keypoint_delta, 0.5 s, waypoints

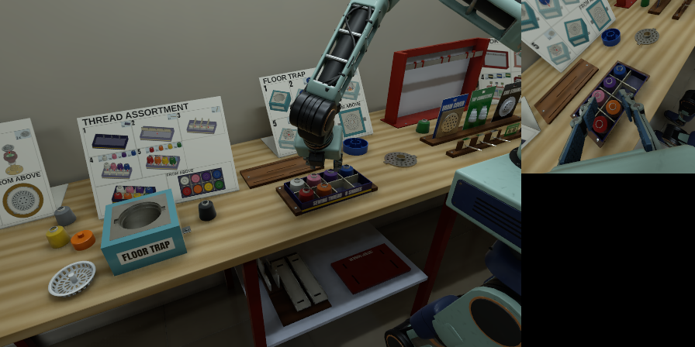R 139 412 700, 21 75 63, 94 1 -33, 50. Base. Camera 1339, -4 52 85, 100 8 0

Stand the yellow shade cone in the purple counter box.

R500493500501500500501499500 B500500500
